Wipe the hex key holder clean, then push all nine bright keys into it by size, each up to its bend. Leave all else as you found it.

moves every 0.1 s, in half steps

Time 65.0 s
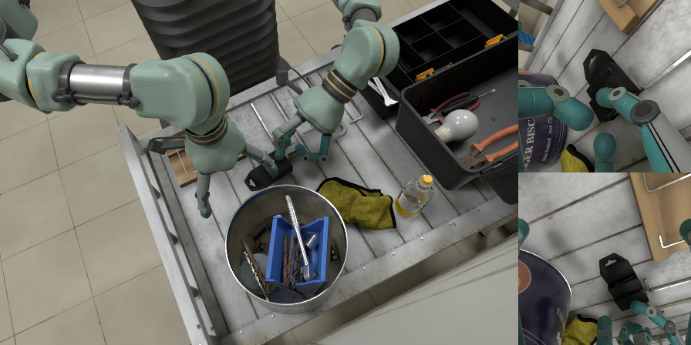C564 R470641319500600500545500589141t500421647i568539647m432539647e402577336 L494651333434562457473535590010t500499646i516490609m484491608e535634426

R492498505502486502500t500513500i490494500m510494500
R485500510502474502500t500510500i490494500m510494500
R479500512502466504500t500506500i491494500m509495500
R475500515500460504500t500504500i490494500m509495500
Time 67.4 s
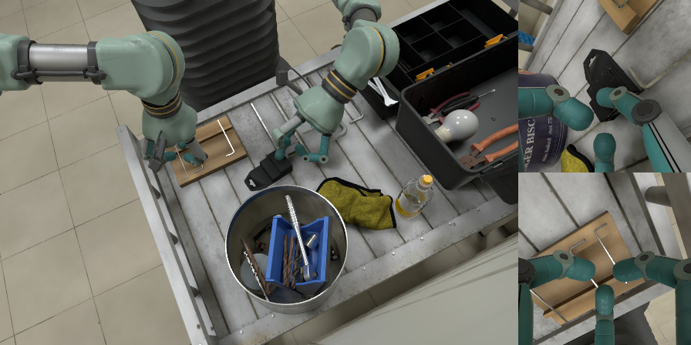C564 R445647333488599494417493555017t500482632i514508632m486508632e385569336 L494651333434562457473535590010t500500646i516490609m484491608e535634426

Rt500502499i497498498m504498498
Rt500500501i502501501m499501501
hold
R500498502
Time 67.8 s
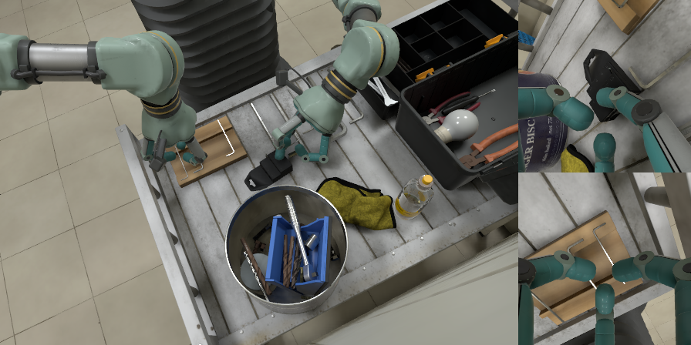C564 R445647333488599494416493554018t500482633i515508632m486509632e385569336 L494651333434562457473535590010t500500646i516490609m484491608e535634426

R500500502
R498512500
R498528498500502500500
R494544497502504500500
R494550497500506500500
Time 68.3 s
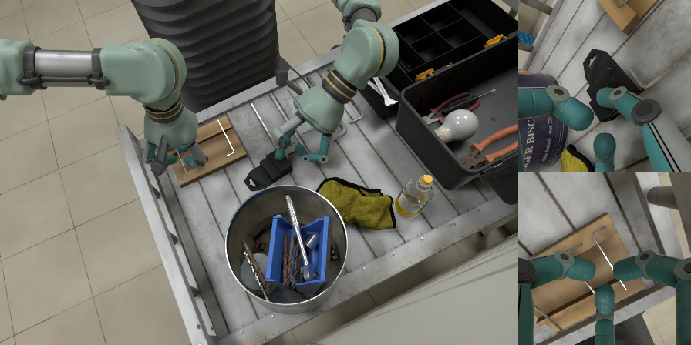C564 R445651333488599494417493555019t500482633i515508632m485509632e385571336 L494651333434562457473535590010t500500646i516490609m484491608e535634426

R494542499
R496528500 Lt500518508
hold
hold
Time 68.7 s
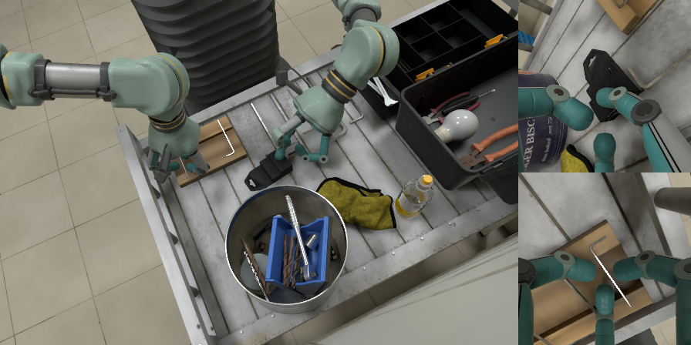C564 R444656333488599494418493556018t500483632i515508632m485509632e385575336 L494651333434562457473535590010t500499646i516490609m484491608e535634426

Lt500519509
Rt500504501i497498500m503498500
Ri496498500m504497500
Rt500504501i496498500m504497500
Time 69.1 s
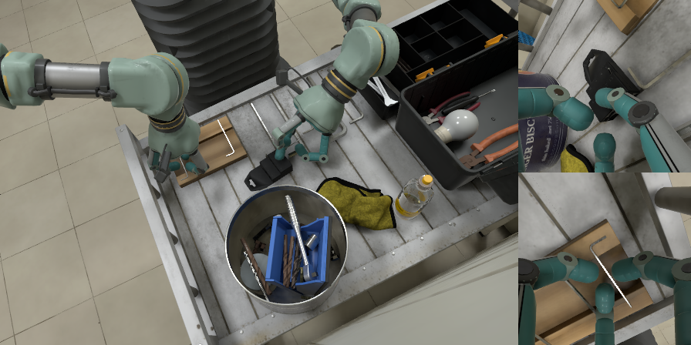C564 R444657333488599494418494556013t500486632i513507632m487507633e385575336 L494651333434562457473535590011t500499647i516490609m484491608e535634426

R498502500t500504500i496498500m504497500 Lt500521508
Rt500504500i496498500m504498500
Rt500504500i496498500m504498500
Rt500504500i496498500m505498500 Lt500522508
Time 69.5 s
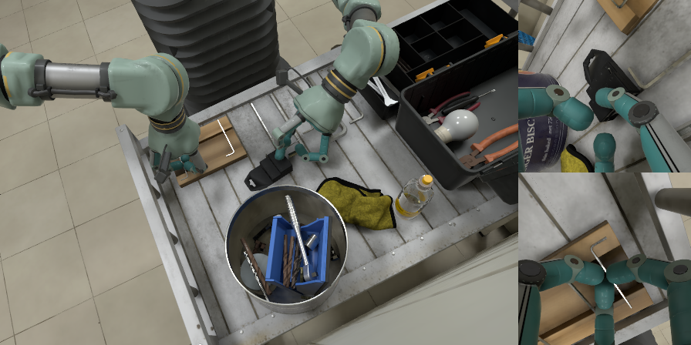C564 R444657333488599494418494556003t500491632i509505633m492505633e385575336 L494651333434562457473535590010t500499647i516490609m484491608e535634426

Rt500504500i496498500m505498500 Lt500521508
Rt500501499i497498498m503498498
Rt500502498i495497496m504497496 Lt500521508
Rt500503497
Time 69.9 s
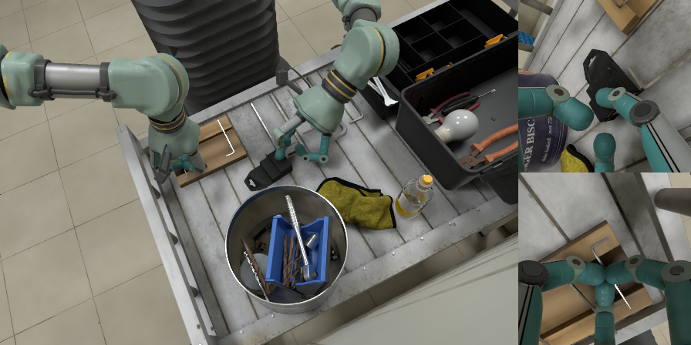C564 R444657333488599494418493556000t500492633i508504633m494504633e385575336 L494651333434562457473535590010t500499646i516490609m484491608e535634426

R500498502i495497496m504498496
R500490502t500504497i494497495m505497495
R500476502 Lt500521508
R500464500t500506496i492496494m507496494
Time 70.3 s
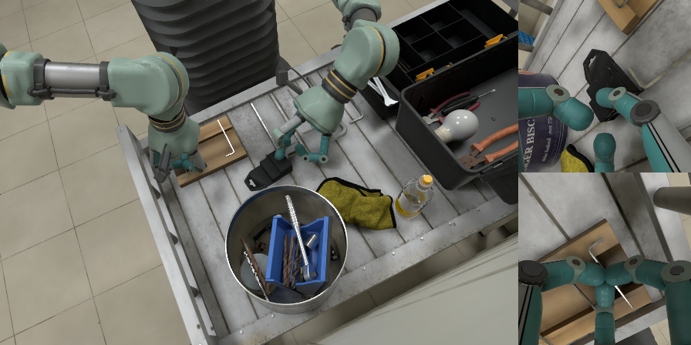C564 R444655333487599494418493556000t500492632i507504632m494504632e385574336 L494651333434562457473535590010t500499646i516490609m484491608e535634426

R500456500i492495494m508495494
R500458500t500507496i491495494m508495493
R500468500i491495493m509494492
R500484500502500500500t500508495i490494492m510494492
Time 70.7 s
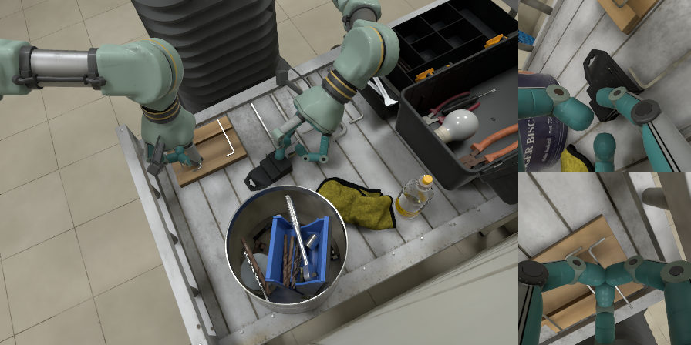C564 R444649333487599494418493556000t500492632i507504632m494504633e384570336 L494651333434562457473535590010t500500646i516490609m484491608e535634426

R500494500m510493491
hold
Ri489494491
R500498502500502500500
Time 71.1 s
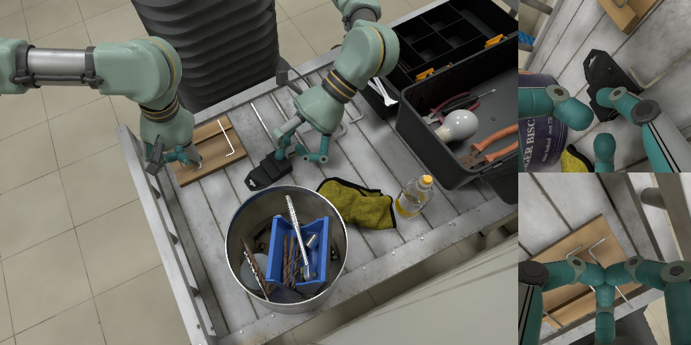C564 R444648333488599495418493556000t500492632i507504632m494504633e384570336 L494651333434562457473535590010t500500646i516490609m484491608e535634426

R504498500500506500500
R508496495500514498500
R513494491500524498500
R517492486500534496500
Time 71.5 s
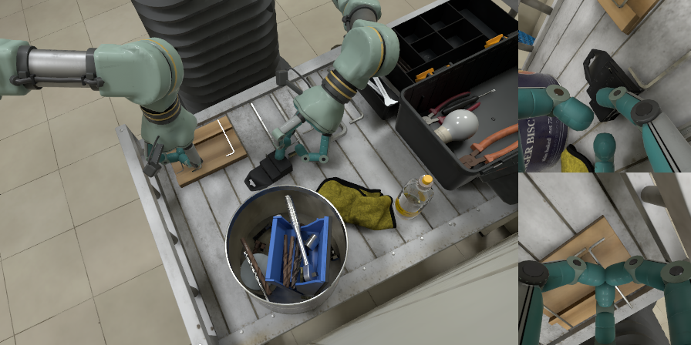C564 R445648332488599496424494564000t500492632i507504632m494504633e384570336 L494651333434562457473535590010t500500646i516490609m484491608e535634426

R520490484498542496500
R522490482498544496500
R524490483500546496500
R524490483499546494500
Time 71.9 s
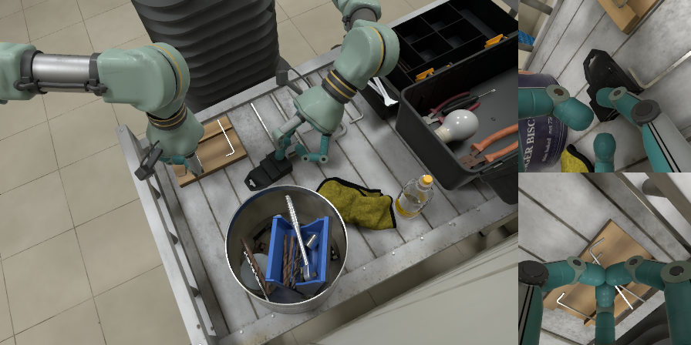C564 R449646329490599498444496582000t500492632i507504632m494504633e387571335 L494651333434562457473535590010t500500646i516490609m484491608e535634426

R522488484499546494500
R522488482497544494500
R522490482500544496500
R524494483500544496500
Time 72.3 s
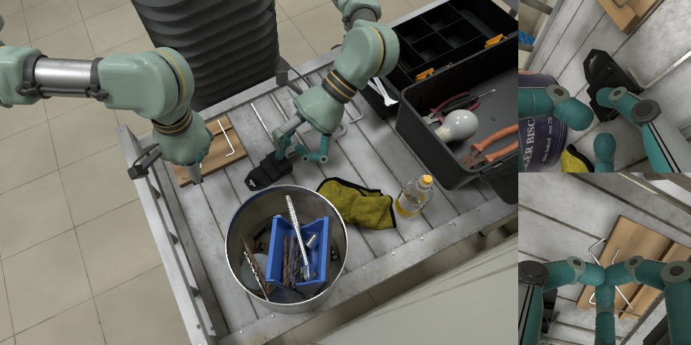C564 R454644325493600500468498595000t500492632i507504632m494504633e389573335 L494651333434562457473535590010t500500646i516490609m484491608e535634426

R524498483500544496500
R524502483497546494500
R524506481497546494500 Lt500520508
R524510481499546494500
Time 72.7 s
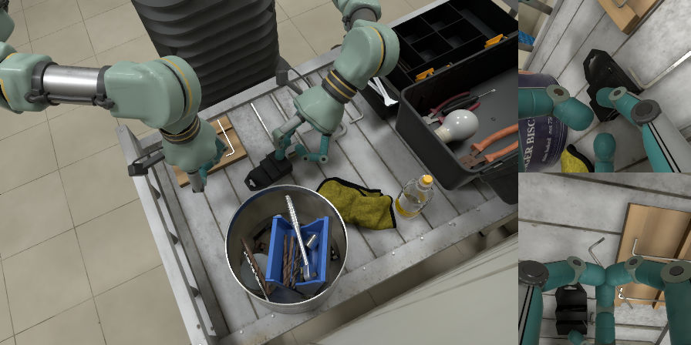C564 R458645322496600501496499600000t500492632i507504632m494504633e392576335 L494651333434562457473535590010t500500646i516490609m484491608e535634426

R526510479500544496500
R526510481500544496500
R526510481498544496500
R524512483497544494500
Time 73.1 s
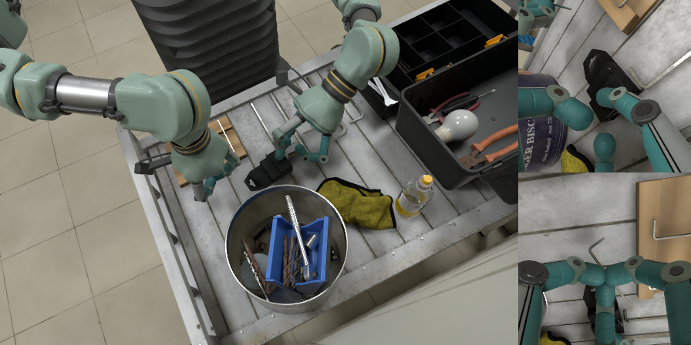C564 R463647319499600501523499597000t500492632i507504632m494504633e396579336 L494651333434562457473535590010t500500646i516490609m484491608e535634426

R527512485497542494500
R525518489500538496500
R528524497500526496500
R529530507500514498500
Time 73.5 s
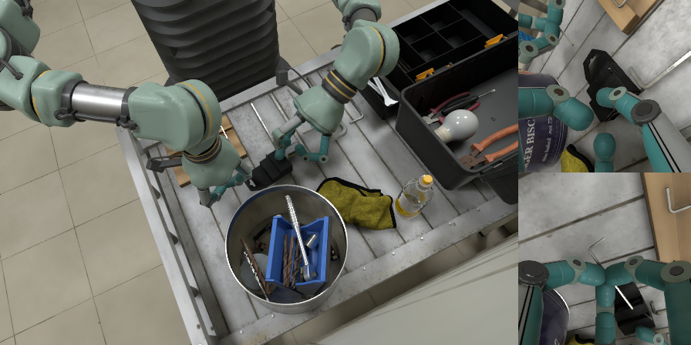C564 R468651317502600501542498591000t500492632i507504632m494504633e399583336 L494651333434562457473535590010t500500646i516490609m484491608e535634426

R525530512
R517522510
R509514507
hold
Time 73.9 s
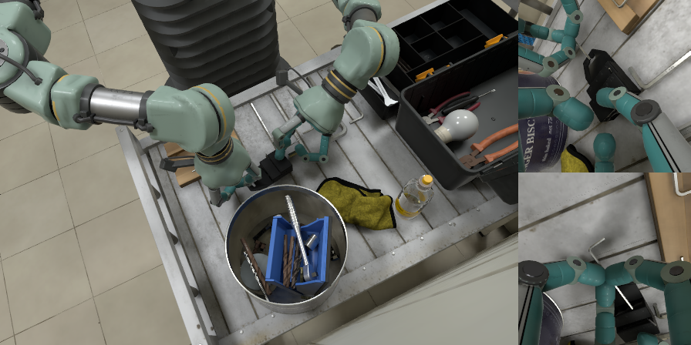C564 R471655319502600501543499590000t500492632i507504632m494504633e402586337 L494651333434562457473535590010t500500646i516490609m484491608e535634426

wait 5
R498496500
Lt500519508
hold
R500498500
hold
hold
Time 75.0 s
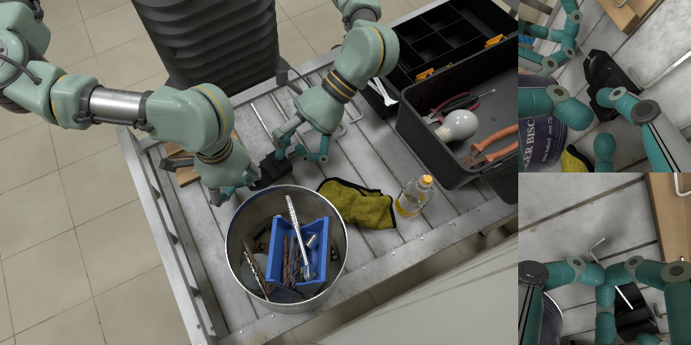C564 R470655319502600501543499590000t500492632i507504632m494504633e402586337 L494651333434562457473535590010t500500646i516490609m484491608e535634426

R513502509500504502500
R526506515500508502500
R532506521
R528504517498504502500
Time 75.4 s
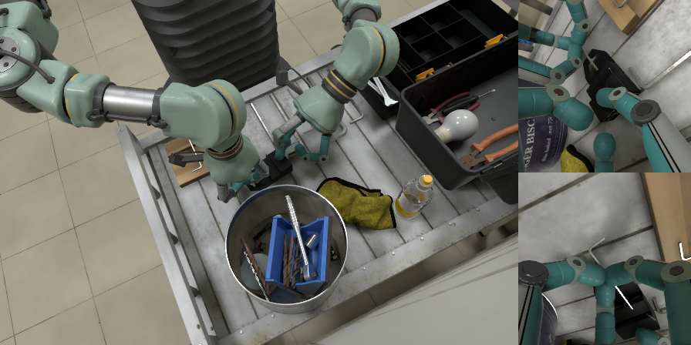C564 R475656321501600501546499589000t500492632i507504632m494504633e406587337 L494651333434562457473535590010t500500646i516490609m484491608e535634426

R517502512
R511500509
hold
hold
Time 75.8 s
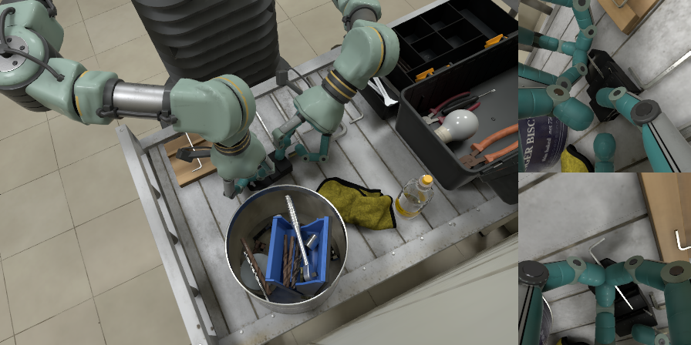C564 R476656323500600500547500588000t500492632i507504632m494504633e408587338 L494651333434562457473535590010t500500646i516490609m484491608e535634426

hold
R502500502
R504500504
R505500506
R505500506
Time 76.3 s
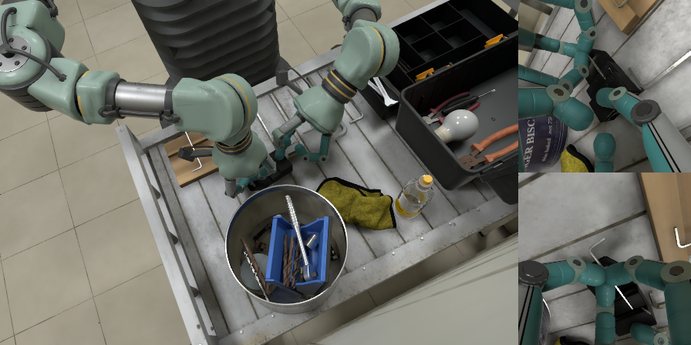C564 R477656323500600500547500588000t500492632i507504632m494504633e409587338 L494651333434562457473535590010t500500646i516490609m484491608e535634426

R505500506
R504498504
R504498504
R504498504
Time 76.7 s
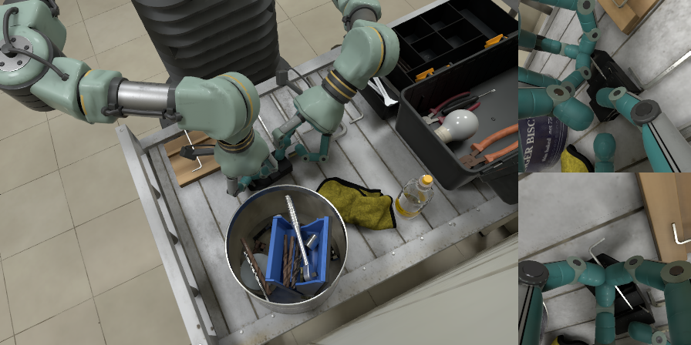C564 R478656324500600500547500588000t500492632i507504632m494504633e410587338 L494651333434562457473535590010t500500646i516490609m484491608e535634426

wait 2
R498498500
R494498499
hold
R498498500
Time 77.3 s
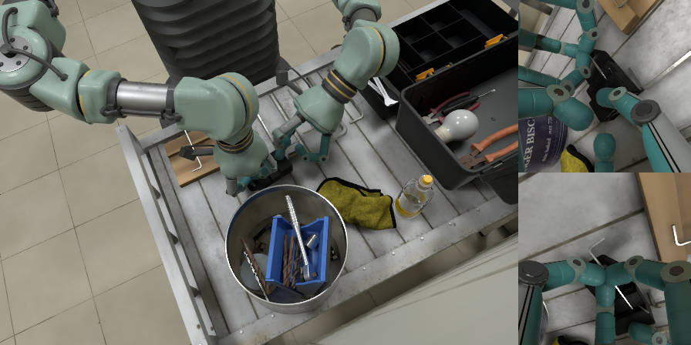C564 R477656324500600500547500588000t500492632i507504632m494504633e409587338 L494651333434562457473535590010t500500646i516490609m484491608e535634426

R502498502
R504498504
R504498504
R504500504
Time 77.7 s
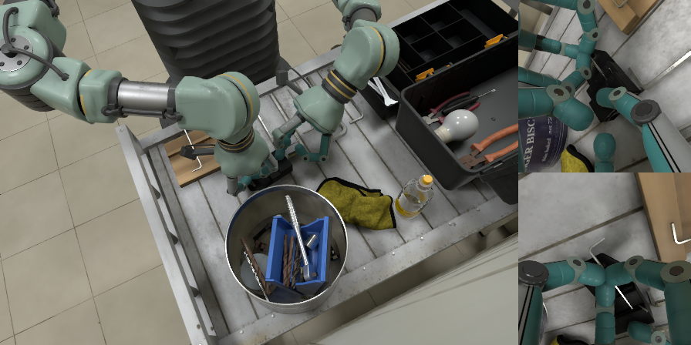C564 R478656324500600500547500588000t500492632i507504632m494504633e410587338 L494651333434562457473535590010t500500646i516490609m484491608e535634426

hold
hold
hold
R507498505
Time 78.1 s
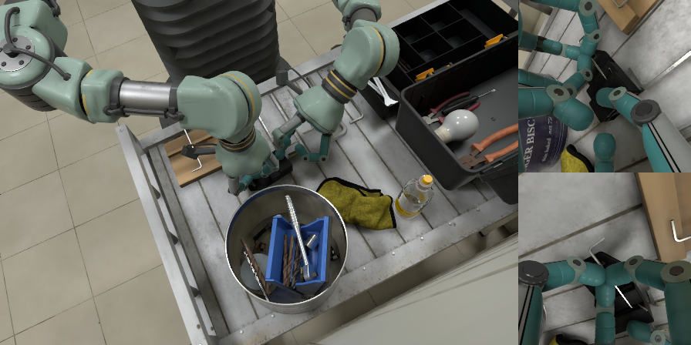C564 R478656324500600500547500588000t500492632i507504632m494504633e410588338 L494651333434562457473535590010t500500646i516490609m484491608e535634426

R513498509
R517498512t500506496i492495494m507495494
R515498511t500505496
R511498509t500502497i496497496m504497496
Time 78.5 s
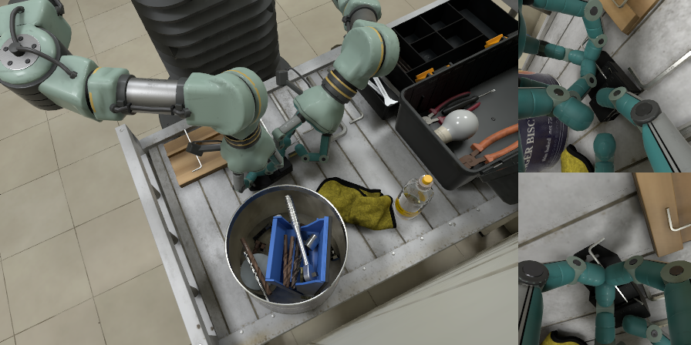C564 R481656326500600500547500588000t500492632i507504632m494504633e412588339 L494651333434562457473535590010t500500646i516490609m484491608e535634426

Rt500496500i502501499m497501499
Rt500492500i507504500m492504500
Rt500492501i507505501m491505501
Rm494504501
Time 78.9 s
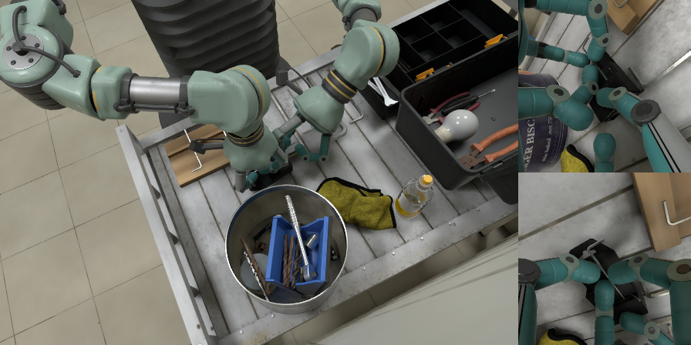C564 R482656326500600500547500588011t500485632i512507632m489506632e413588339 L494651333434562457473535590010t500500646i516490609m484491608e535634426

Rm496503501
Ri501500500m496503501
Rm496503502
R500492500
R500484500502500500500
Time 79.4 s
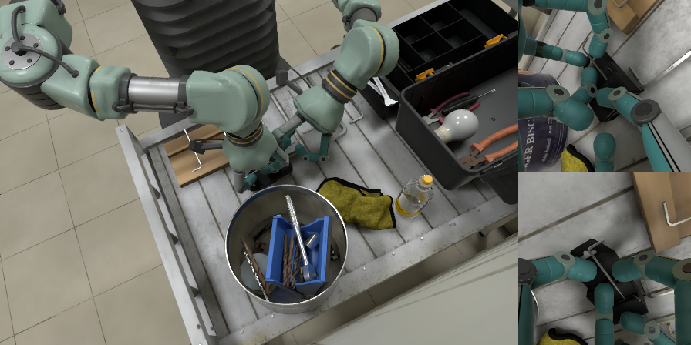C564 R481656326500600500547500588017t500483633i514508632m486507632e413588339 L494651333434562457473535590010t500500646i516490609m484491608e535634426

R496474496504500496500m497503502
R487466493505502491500m500501500
R472468485510502483500m501499499
R462476480515502474500
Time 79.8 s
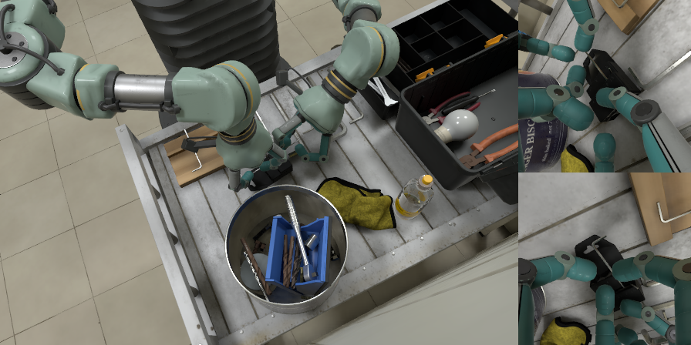C564 R480651325505600503547495588019t500483633i514508632m484510633e408586337 L494651333434562457473535590010t500500646i516490609m484491608e535634426

R453484477521502470500m501499500
R453488477521502468500m501499500
R462490480517502474500 Lt500519509
R472492485512502481500
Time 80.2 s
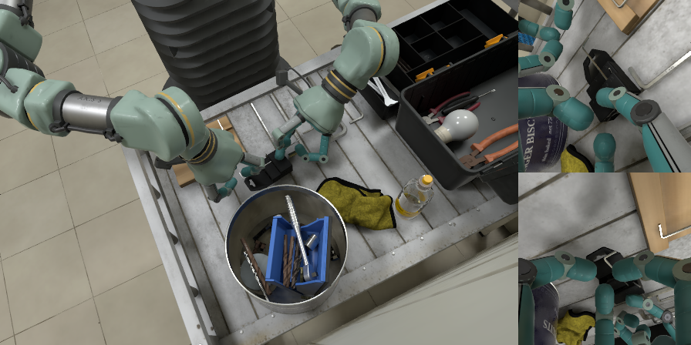C564 R473649321523596515546476586018t500483633i514508632m485508633e394590337 L494651333434562457473535590010t500499646i516490609m484491608e535634426

hold
R494498497 Lt500520508
hold
Lt500521508
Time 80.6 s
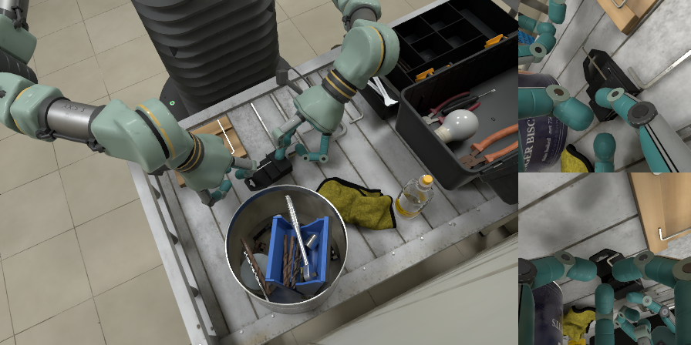C564 R471648320527595517545471585017t500483633i514508632m485508633e390591338 L494651333434562457473535590011t500499647i516490609m484491608e535634426

hold
Rt500501500 Lt500522508
Rt500509503i497499502m503499502
Rt500522506i498501514m501499514 Lt500522508
Rt500537503i499503520m500500520
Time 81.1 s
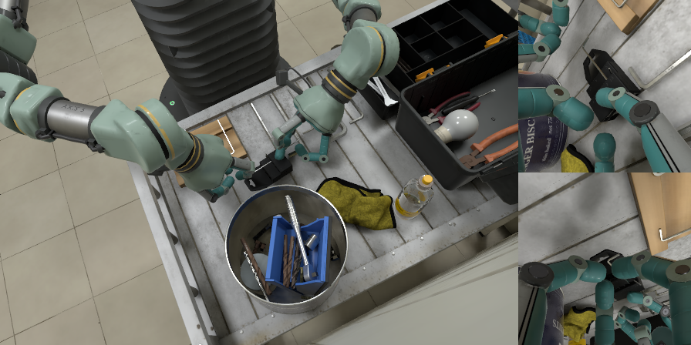C564 R471648320527595517545472585007t500498639i514509642m486508642e390591338 L494651333434562457473535590010t500499646i516490609m484491608e535634426

Rt500538495i499504518m499500517
Rt500527492i499503508m499500508
Rt500514493i496499501m503498502
Rt500504498i498499500m502499500
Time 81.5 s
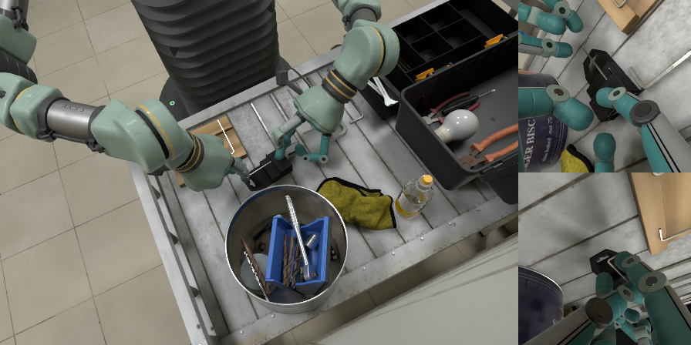C564 R471648320527595517545472585029t500531632i513512655m484509655e390591338 L494651333434562457473535590010t500499646i516490609m484491608e535634426

Rt500499501i497498498m502499498
Rt500487508i496495487m504498486
Rt500477512i498495468m501500468
Rt500472513i507500459m498501459
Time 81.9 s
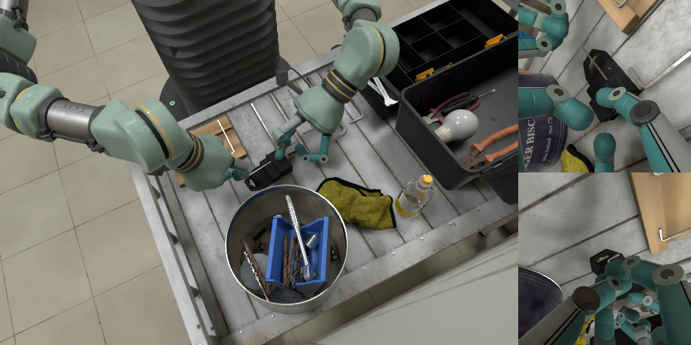C564 R471648320527595517545472585013t500521637i509504635m489504634e390591338 L494651333434562457473535590010t500499646i516490609m484491608e535634426

Rt500483507i510504468m493505471
Rt500486507m497505482
Rt500491504i503503497m497503496 Lt500522508
Rt500495502i501501498m498501497
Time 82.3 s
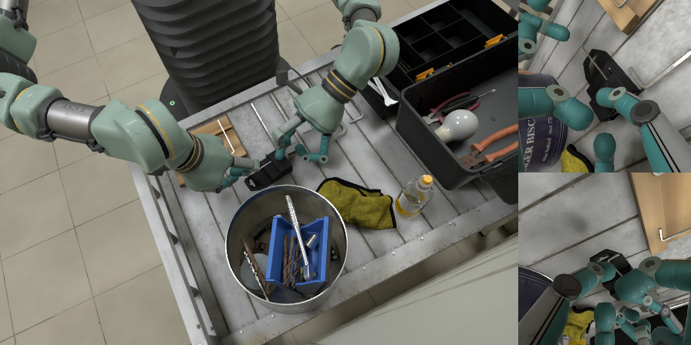C564 R471648320527595517545472585010t500502647i516509611m484509611e390591338 L494651333434562457473535590010t500500646i516490609m484491608e535634426

R500500502t500497501
R500510502
R502522504
R502530504 Lt500521508
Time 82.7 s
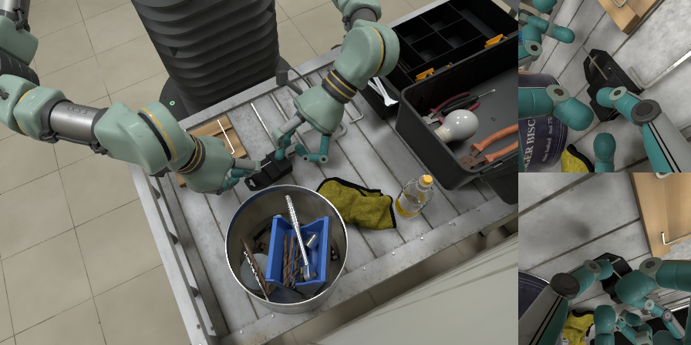C564 R471650321527595517545472585009t500500647i516509608m484509609e391592338 L494651333434562457473535590010t500500646i516490609m484491608e535634426

R502530504502500498500
R504520504504504498500
R507510505506510499500
R513502507508520501500
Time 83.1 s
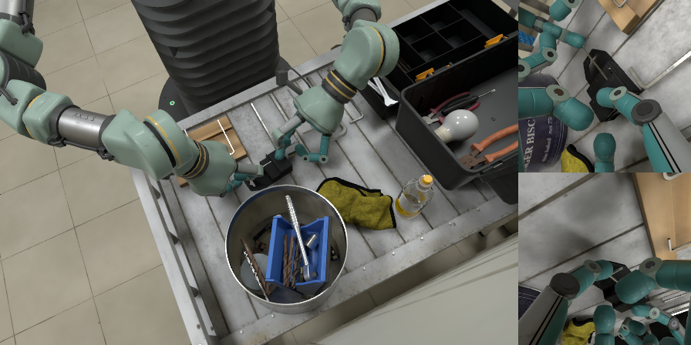C564 R472654321528594519548469582009t500500647i516509608m484509609e391595339 L494651333434562457473535590010t500500646i516490609m484491608e535634426

R515500511512528503500
R517498512516534500500 Lt500520508
R520498514518536500500
R520498514518536500500
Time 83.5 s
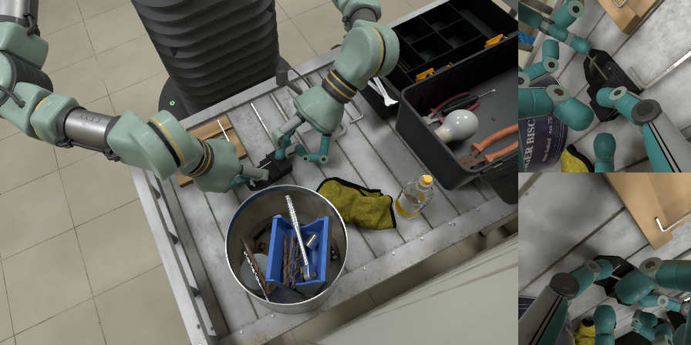C564 R475654323532592522563462568009t500500647i516509608m484509609e392597339 L494651333434562457473535590010t500500646i516490609m484491608e535634426

R520498514518536502500t500500499
R520500514516536502500
R519498512516536500500
R515498511512528501500
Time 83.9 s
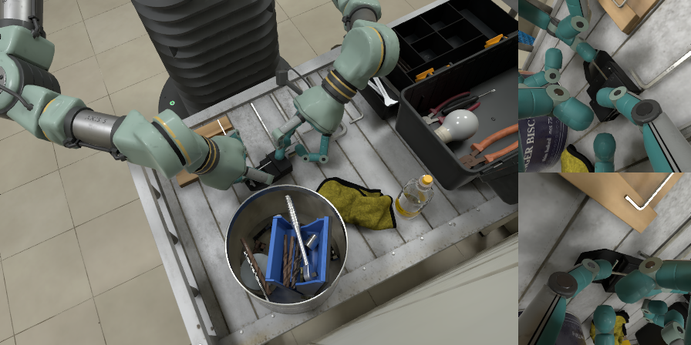C564 R479654326536590524577457548010t500499647i516509608m484509609e394600340 L494651333434562457473535590010t500500646i516490609m484491608e535634426

R509500509510520501500
R499506508502504500500
R491512511498494500500t500501500 Lt500519508
R495512513498496500500
